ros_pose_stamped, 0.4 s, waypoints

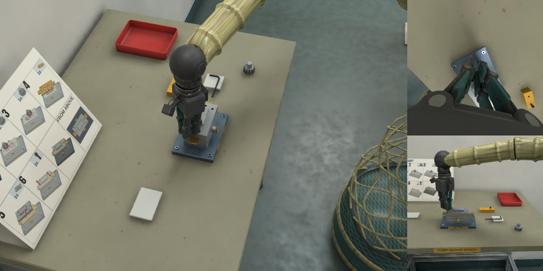R 892 131 98, 0 0 -100, 43 -90 0, 9. Camera 931 1039 1132, -6 -65 -76, -100 8 0
pose: {position: {x: 0.8920, y: 0.1310, z: 0.0979}, orientation: {x: 0.975, y: 0.221, z: 0.001, w: 0.001}}
gripper: {position: 0.0090}

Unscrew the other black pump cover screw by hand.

pose: {position: {x: 0.8796, y: 0.1413, z: 0.0987}, orientation: {x: 0.802, y: 0.597, z: 0.002, w: 0.002}}
gripper: {position: 0.0001}
